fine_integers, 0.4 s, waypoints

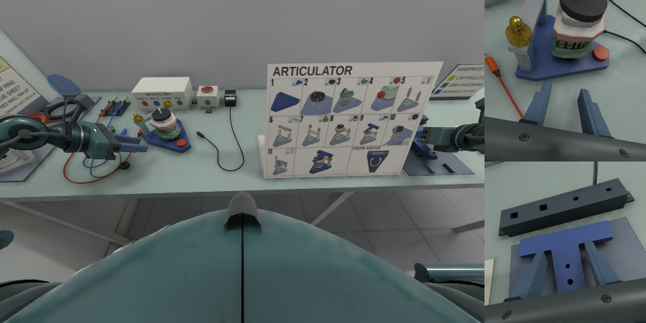R 514 -579 33, 79 0 -62, 0 -100 0, 52. L 439 308 55, 52 -49 -70, -68 -74 1, 36. Base. Head 0 52. Camera 104 0 403, 62 0 -79, 0 -100 0
51383,-57910,3286,28226,-34,13724,5232,43911,30793,5460,24801,-9646,10334,3636,0,0,0,14,9083

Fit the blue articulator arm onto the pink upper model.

51380,-57928,3180,28229,-41,13724,2432,43916,30797,5452,24792,-9671,10320,3636,4,18,0,12,9078
